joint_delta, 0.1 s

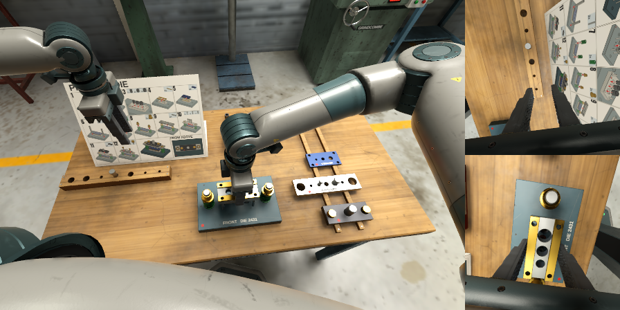R joints 87 6 -108 121 -103 76 9, 385 52 107, 0 0 -100, -95 -31 0, 58. L joints 108 74 -115 127 89 -81 -19, 450 401 208, -1 0 -100, 95 31 -1, 36. Torso joints 857. Base. Head 12 56. Camera 126 17 690, 54 11 -83, 20 -98 0

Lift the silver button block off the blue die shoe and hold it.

R501499502501502501501490 L500500500501499500500500 B500500500
